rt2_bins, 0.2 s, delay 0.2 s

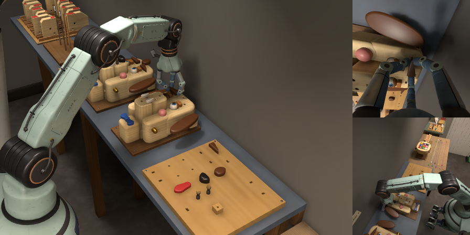R 539 289 112, 4 0 -100, 99 -16 4, 29, tips 0 -10 147, 10 6 146, -40 23 146. Base. Camera -16 -933 957, 35 73 -59, 91 -42 2

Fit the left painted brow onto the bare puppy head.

0 128 129 127 128 128 128 230 128 128 128 128 128 128 128 128 128 128 128 128
